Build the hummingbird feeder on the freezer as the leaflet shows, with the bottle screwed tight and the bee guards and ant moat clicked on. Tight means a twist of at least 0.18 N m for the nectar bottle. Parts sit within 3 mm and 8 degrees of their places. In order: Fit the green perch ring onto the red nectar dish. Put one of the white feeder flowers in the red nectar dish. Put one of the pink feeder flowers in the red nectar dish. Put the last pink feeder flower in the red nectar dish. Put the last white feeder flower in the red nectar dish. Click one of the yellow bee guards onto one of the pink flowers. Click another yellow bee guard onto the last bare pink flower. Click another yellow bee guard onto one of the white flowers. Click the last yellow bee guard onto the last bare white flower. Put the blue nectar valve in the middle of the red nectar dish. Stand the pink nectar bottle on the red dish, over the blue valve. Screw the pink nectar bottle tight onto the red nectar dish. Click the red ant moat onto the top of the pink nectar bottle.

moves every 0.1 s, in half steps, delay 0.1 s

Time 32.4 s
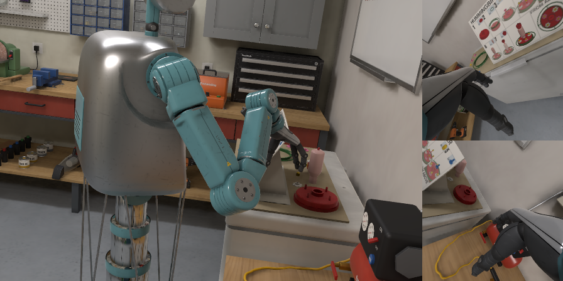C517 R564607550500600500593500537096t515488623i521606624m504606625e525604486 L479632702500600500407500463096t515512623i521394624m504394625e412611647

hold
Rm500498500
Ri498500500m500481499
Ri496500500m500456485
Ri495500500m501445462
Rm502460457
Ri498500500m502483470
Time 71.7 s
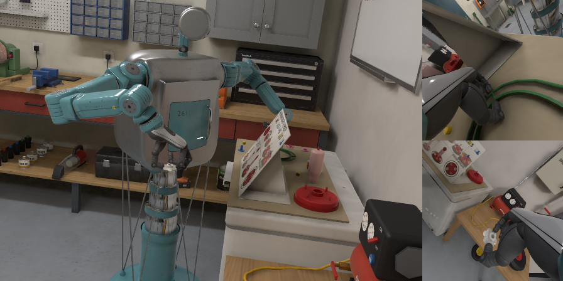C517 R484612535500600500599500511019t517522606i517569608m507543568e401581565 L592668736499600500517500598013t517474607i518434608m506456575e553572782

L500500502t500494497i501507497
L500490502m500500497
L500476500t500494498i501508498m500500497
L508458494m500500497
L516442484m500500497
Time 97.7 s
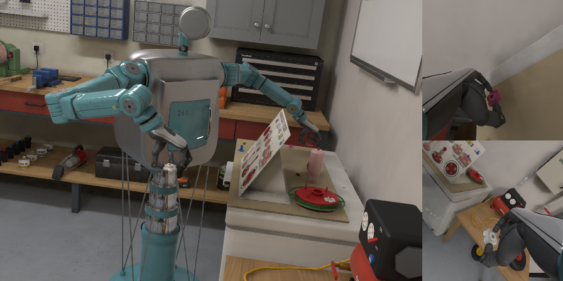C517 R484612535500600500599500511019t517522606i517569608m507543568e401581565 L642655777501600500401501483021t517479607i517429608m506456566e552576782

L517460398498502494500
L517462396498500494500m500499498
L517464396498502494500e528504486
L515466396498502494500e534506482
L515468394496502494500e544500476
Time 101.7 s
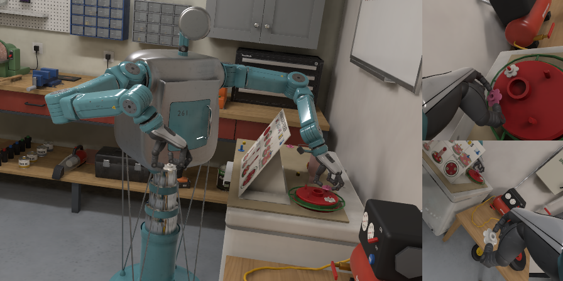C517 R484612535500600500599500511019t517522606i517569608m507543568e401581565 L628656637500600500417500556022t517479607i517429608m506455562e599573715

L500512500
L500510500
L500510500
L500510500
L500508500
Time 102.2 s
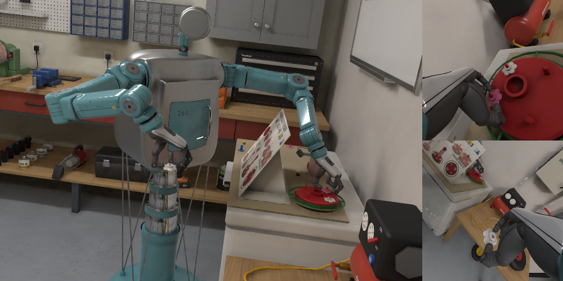C517 R484612535500600500599500511019t517522606i517569608m507543568e401581565 L628659637500600500417500556022t517479607i517429608m506455562e599575714

hold
hold
Lt500498499i500503499
Lt500501500i500500501
Li500499500
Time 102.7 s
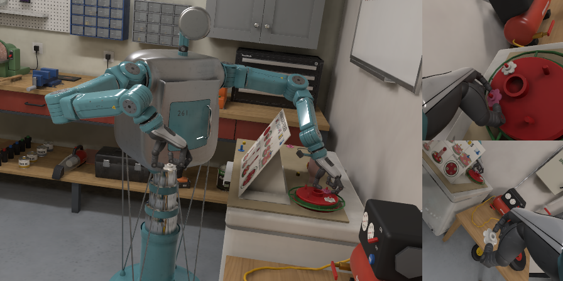C517 R484612535500600500599500511019t517522606i517569608m507543568e401581565 L628660637500600500417500556022t517479607i517429608m506455562e599575714

Lt500502500i500498500
Lt500503500i500497500
Lt499503500i499496500
Lt498506502i499492501m500501504
Lt499506502i499492501m500501506
Li499493500m500499507
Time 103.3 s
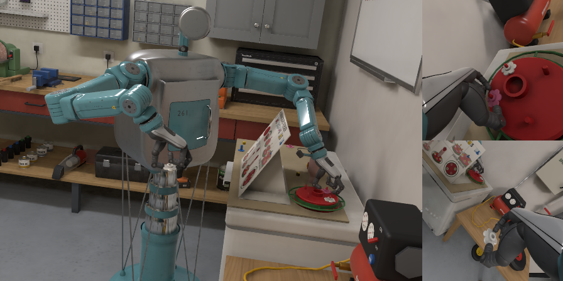C517 R484612535500600500599500511019t517522606i517569608m507543568e401581565 L628659636500600500417500556028t515483607i516423608m506456565e599575713

Lt500505501i500497500m500500506
L498494504i500501500m500500505
L498476504i500503500m500501504
L500448506498496500500t500501500
L498424516500492500500t500497499e500460530
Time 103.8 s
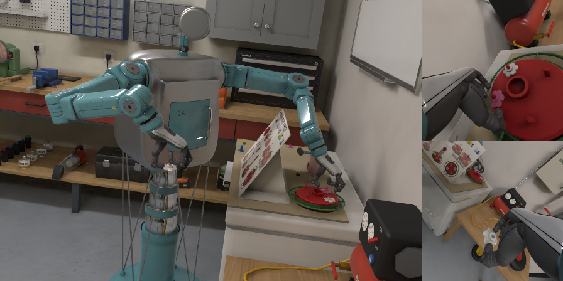C517 R484612535500600500599500511019t517522606i517569608m507543568e401581565 L628656637500600500417500555034t515488609i516421608m506457573e599574715

L494412534500488500500e496456546
L492410554500484500500e490462568
L493420574500480502500
L493434588502476502500
L495448596502474502500
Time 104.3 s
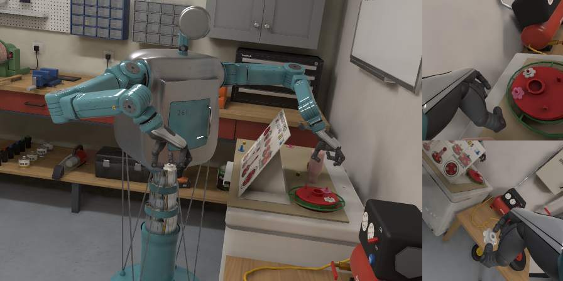C517 R484612535500600500599500511019t517522606i517569608m507543568e401581565 L627634651500600499410500543031t515485608i516421608m506457574e597565729

L495460602502474502500
L497472608502474502500
L499484612502474502500
L501494612502474502500
L501500610500476502500
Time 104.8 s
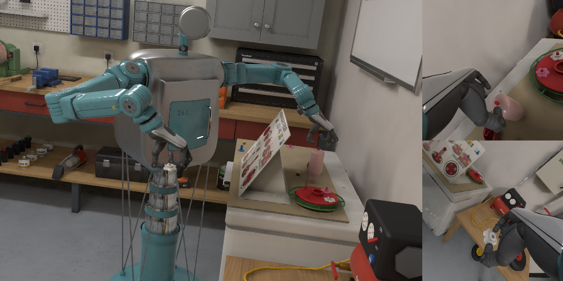C517 R484612535500600500599500511019t517522606i517569608m507543568e401581565 L626625679499600500402499520031t515485608i516421608m506457574e587567753

L501506610500478502500e435534570
L501512612502480500500e429536569
L501518610502484500500e424538561
L503520610502486500500
L503524610500490500500
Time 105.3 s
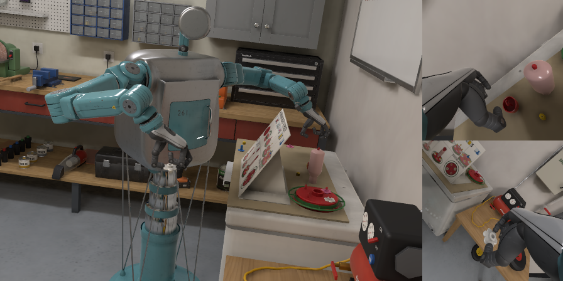C517 R484612535500600500599500511019t517522606i517569608m507543568e401581565 L626628709498600500400498502031t515485608i516421608m506457574e569576773

L503526610500494500500
L501530608
L501532608e426514527
L499532608500504500500e430514521
L499534606500506498500
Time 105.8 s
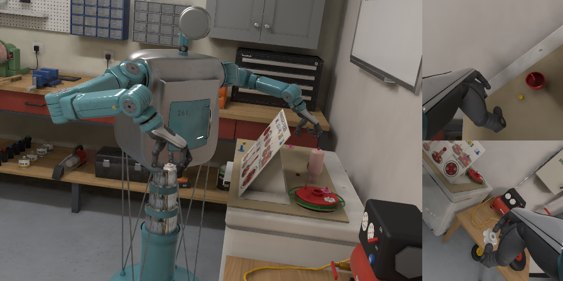C517 R484612535500600500599500511019t517522606i517569608m507543568e401581565 L626636738498600499400498498031t515485608i516421608m506457574e547581783

L499534606502508498500
L499536606502508498500
L497536606500508498500e466496506
L495538606500508498500e472500504
L493540604e484504502
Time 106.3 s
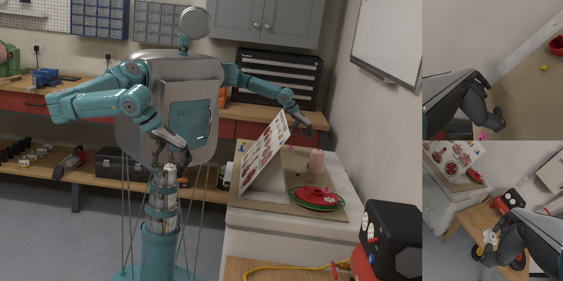C517 R484612535500600500599500511019t517522606i517569608m507543568e401581565 L626645767499600499400499505031t515485608i516421608m506457574e534581787

L491540604502504500500e490516498
L491540600
L491542594500500498500
L491544574500498500500
L492538548502498500500
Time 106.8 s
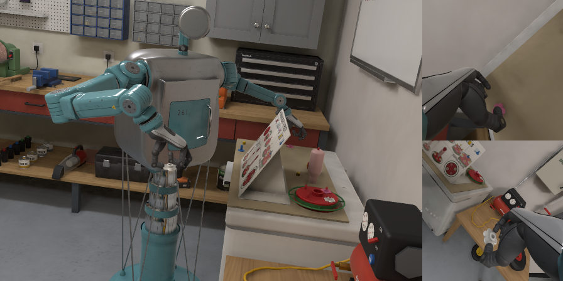C517 R484612535500600500599500511019t517522606i517569608m507543568e401581565 L623657793500600499400500507031t515485608i516421608m506457574e532585786

L496528526502498500500
hold
hold
hold
L500516500502502500500
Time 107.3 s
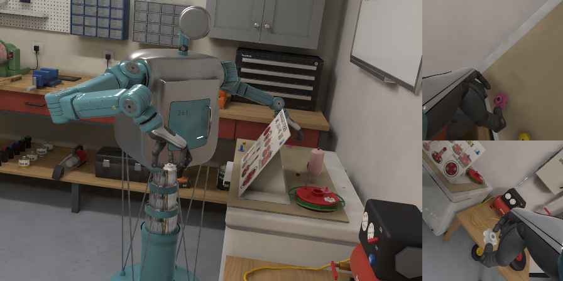C517 R484612535500600500599500511019t517522606i517569608m507543568e401581565 L622661798500600500400500506031t515485608i516421608m506457574e533590785

L500532500502504500500
L502532500
L502524500
L500512500
hold
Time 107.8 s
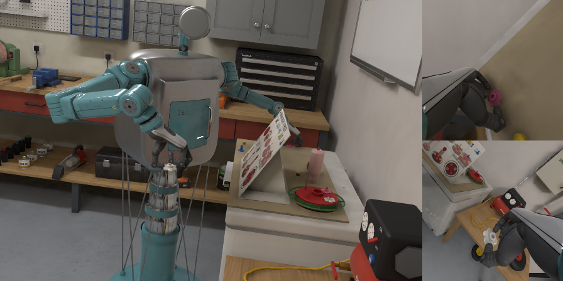C517 R484612535500600500599500511019t517522606i517569608m507543568e401581565 L623667798500600500400500508031t515485607i516421608m506457574e535594783

Lt501500500
hold
Lt501497499i501503500
Lt501495499i501505500
hold
Lt500495500i500505500
Lt500497500i500505500
Li500505500
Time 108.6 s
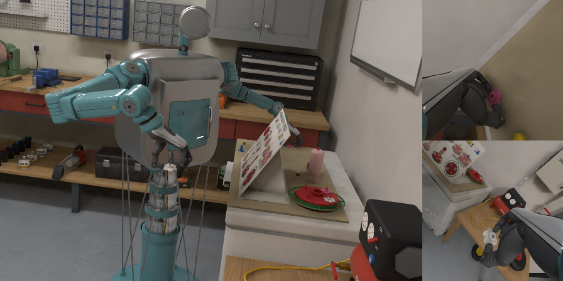C517 R484612535500600500599500511019t517522606i517569608m507543568e401581565 L623668798500600500400500508023t516480606i517426608m506457574e535594783

Lt500502500i500501500
Lt500500499i500502499m500500499
Lt500497499i500503499m500500497
Lt500497499
L500498500t501496499i501505499m500500497
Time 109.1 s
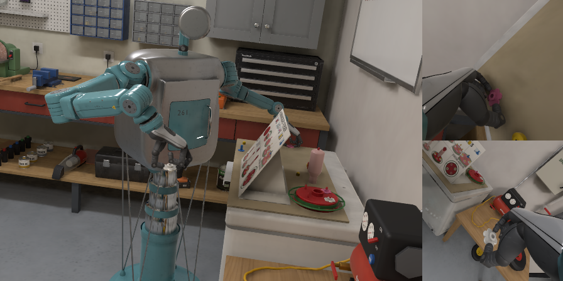C517 R484612535500600500599500511019t517522606i517569608m507543568e401581565 L622668798500600500400500508022t516479606i517429607m506457572e535594783

L500490500500502500500m500500497
L502478498500504500500t500496499m500500497
L502464494500510500500m500500497
L502450486500520500500
L504440470500528500500m500500497
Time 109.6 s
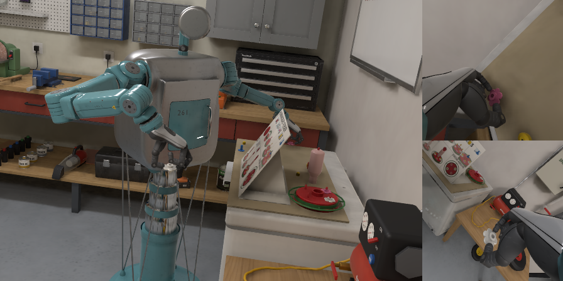C517 R484612535500600500599500511019t517522606i517569608m507543568e401581565 L623662797500600501401500513021t517479607i517429608m506457567e534592784

L506432454498534498500
L508434442498536498500m500500497
L508440436498536498500
L507446428498536498500
L507450424496536500500m500499499
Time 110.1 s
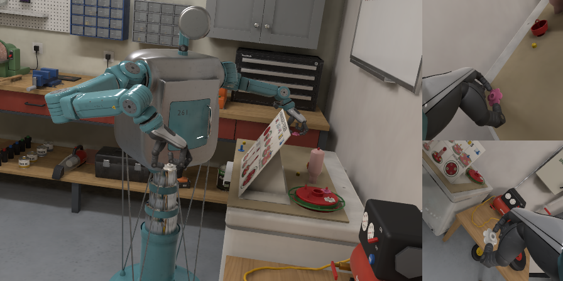C517 R484612535500600500599500511019t517522606i517569608m507543568e401581565 L624645783502600500410502543021t517479607i517429608m506456564e534586786

L505452420496536500500
L505456418496536498500
L505460416496536498500
L505464412494536500500
L505466408494536500500
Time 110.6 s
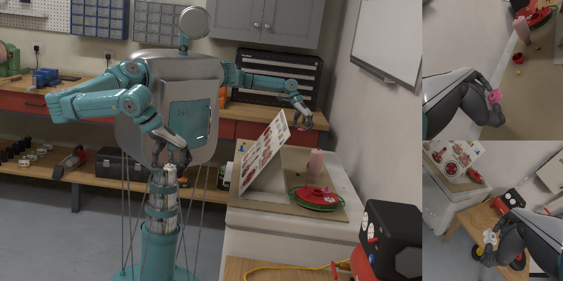C517 R484612535500600500599500511019t517522606i517569608m507543568e401581565 L626633761502600496429504571022t517479607i517429608m506456563e538583785

L505468406496536498500
L503472404496534500500
L501474400496532500500e548502484
L501476398494532500500e550498482
L501480396496530500500e552490480
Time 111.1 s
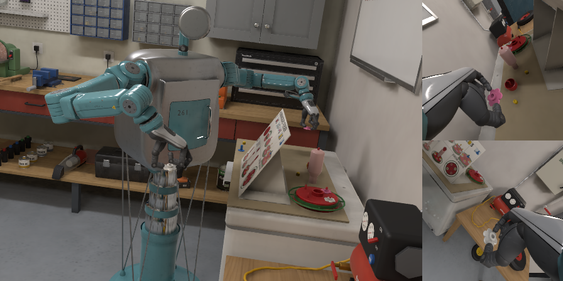C517 R484612535500600500599500511019t517522606i517569608m507543568e401581565 L627625735501600492455507589022t517479607i517429608m506456563e549581783

L499484394498528500500e556488476
L497484394498528500500
L495488392498526500500
L493492392498522500500
L493494392500520500500
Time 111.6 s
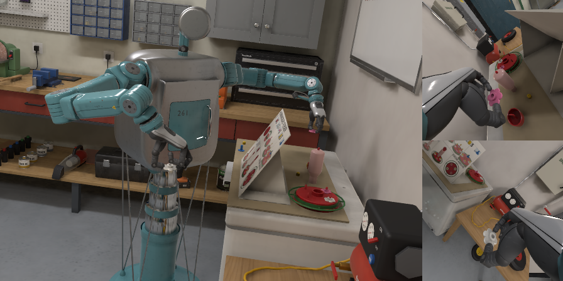C517 R484612535500600500599500511019t517522606i517569608m507543568e401581565 L626621706498600491479509597022t517479607i517429608m506456563e565578775

L491498392500520500500
L489500390502516500500
L487504390502514500500
L485508392502514498500
L483510392502512498500
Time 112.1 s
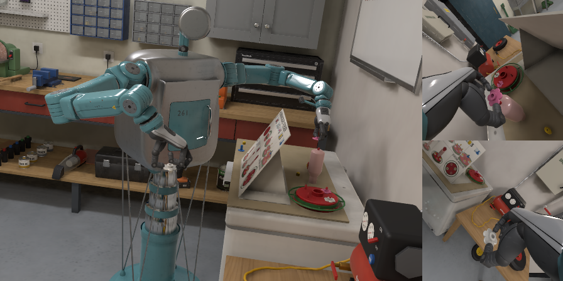C517 R484612535500600500599500511019t517522606i517569608m507543568e401581565 L623621677497600493495507600022t517479607i517429608m506456563e581570762

L481514394504508498500e549474426
L479518394504508498500e543474420
L477522394502506496500e539478414
L475530396502506496500
L473534400504504498500
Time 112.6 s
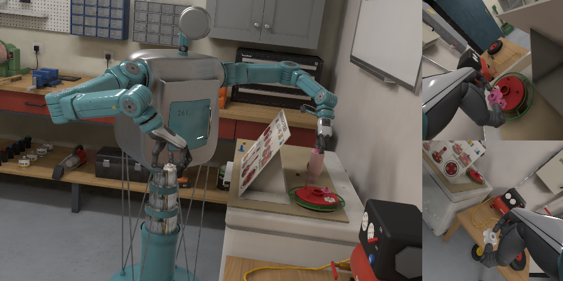C517 R484612535500600500599500511019t517522606i517569608m507543568e401581565 L618626648498600497503503600022t517479607i517429608m506456563e594564740

L471540404504504498500
L469550408
L469560416500502498500e509514408
L472570432500502498500e503520420
L478572450500502498500e500530434
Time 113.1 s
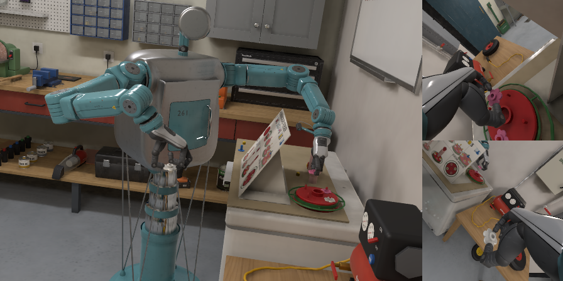C517 R484612535500600500599500511019t517522606i517569608m507543568e401581565 L610640624500600500507500600022t517479607i517429608m506456563e599565715

L486564472e498530458
L494548488e498524478
L498528498
hold
hold
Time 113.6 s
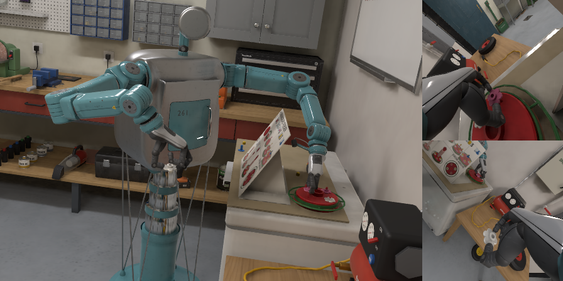C517 R484612535500600500599500511019t517522606i517569608m507543568e401581565 L607652618500600500507500600022t517479607i517429608m506456563e599571704

hold
L502502500500502500500
L504506500
L502510500
L500512500
L500512500
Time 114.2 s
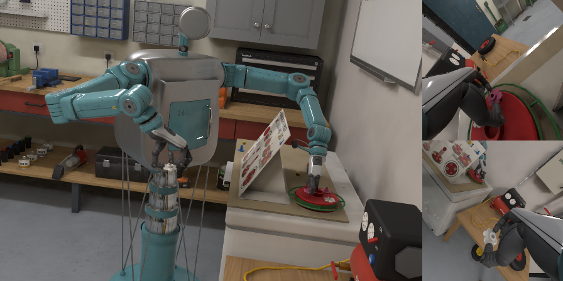C517 R484612535500600500599500511019t517522606i517569608m507543568e401581565 L607654618500600500508500600022t517479607i517429608m506456563e599572704

L500510500
L500510500
L500512500
L500512500t499498499i500504499
L500512500t499499499i500503499m500500502
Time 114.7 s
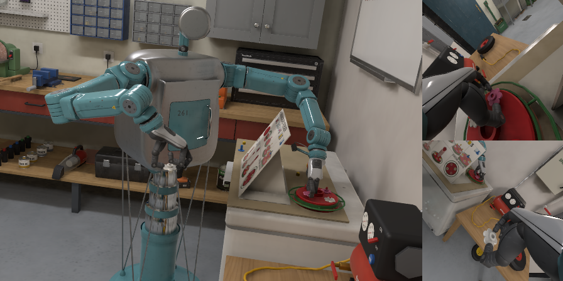C517 R484612535500600500599500511019t517522606i517569608m507543568e401581565 L607657618500600500508500600022t517479607i517429608m506456563e598574704

L500512500t500499499m500500503
L500512500m500500504
L500512500
hold
hold
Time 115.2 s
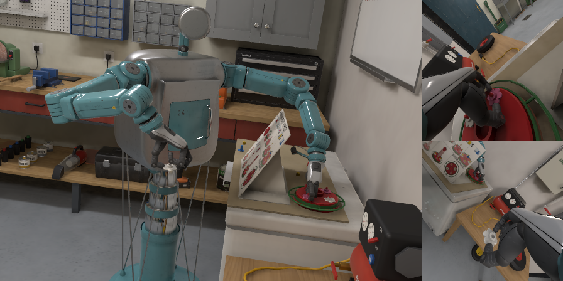C517 R484612535500600500599500511019t517522606i517569608m507543568e401581565 L607660618500600500508500600022t517479607i517429607m506456567e598576703

hold
Lt500499500i500501500
Lt500501500i500499500
hold
Lt500502500i500498500
Lt499503500i499497500
